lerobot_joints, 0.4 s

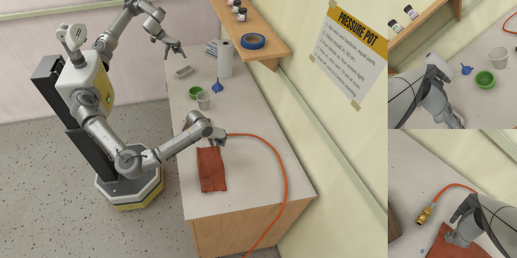R joints 51 66 -38 85 -115 70 -154, 696 -362 44, -7 0 -100, 100 0 -7, 12, tips 15 30 134, 16 71 136, 7 47 78, -11 44 71. L joints 99 78 -73 121 -99 78 -113, 530 200 222, 0 0 -100, -100 0 0, 74, tips 9 10 133, 16 -112 134, 7 -47 80, -11 -43 71. Torso joints 685. Camera 572 -1055 984, 1 65 -76, 99 -10 -7
{"right_j1.pos": 51.1, "right_j2.pos": 65.7, "right_j3.pos": -37.5, "right_j4.pos": 84.9, "right_j5.pos": -115.4, "right_j6.pos": 70.2, "right_j7.pos": -154.4, "right_grip.pos": 12, "right_thumb_x.pos": 15.2, "right_thumb_y.pos": 30.3, "right_thumb_z.pos": 134.5, "right_index_x.pos": 16.5, "right_index_y.pos": 70.8, "right_index_z.pos": 135.5, "right_middle_x.pos": 6.7, "right_middle_y.pos": 47.3, "right_middle_z.pos": 78.1, "right_ring_x.pos": -10.6, "right_ring_y.pos": 43.7, "right_ring_z.pos": 71.0, "left_j1.pos": 98.7, "left_j2.pos": 78.5, "left_j3.pos": -72.6, "left_j4.pos": 120.9, "left_j5.pos": -99.3, "left_j6.pos": 77.9, "left_j7.pos": -112.6, "left_grip.pos": 71, "left_thumb_x.pos": 8.7, "left_thumb_y.pos": 10.2, "left_thumb_z.pos": 133.0, "left_index_x.pos": 16.2, "left_index_y.pos": -112.3, "left_index_z.pos": 134.2, "left_middle_x.pos": 7.0, "left_middle_y.pos": -47.4, "left_middle_z.pos": 79.9, "left_ring_x.pos": -10.7, "left_ring_y.pos": -43.2, "left_ring_z.pos": 71.1, "t1.pos": 685.0}

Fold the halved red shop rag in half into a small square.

{"right_j1.pos": 51.5, "right_j2.pos": 66.4, "right_j3.pos": -37.8, "right_j4.pos": 86.4, "right_j5.pos": -118.1, "right_j6.pos": 72.2, "right_j7.pos": -147.9, "right_grip.pos": 23, "right_thumb_x.pos": 14.1, "right_thumb_y.pos": 21.4, "right_thumb_z.pos": 134.5, "right_index_x.pos": 16.5, "right_index_y.pos": 79.9, "right_index_z.pos": 135.5, "right_middle_x.pos": 6.6, "right_middle_y.pos": 47.3, "right_middle_z.pos": 79.9, "right_ring_x.pos": -10.6, "right_ring_y.pos": 43.7, "right_ring_z.pos": 71.1, "left_j1.pos": 98.7, "left_j2.pos": 78.5, "left_j3.pos": -72.6, "left_j4.pos": 121.0, "left_j5.pos": -99.3, "left_j6.pos": 77.9, "left_j7.pos": -112.6, "left_grip.pos": 71, "left_thumb_x.pos": 8.4, "left_thumb_y.pos": 9.4, "left_thumb_z.pos": 132.9, "left_index_x.pos": 16.2, "left_index_y.pos": -111.7, "left_index_z.pos": 134.1, "left_middle_x.pos": 6.9, "left_middle_y.pos": -47.3, "left_middle_z.pos": 79.2, "left_ring_x.pos": -10.7, "left_ring_y.pos": -43.4, "left_ring_z.pos": 70.6, "t1.pos": 685.0}
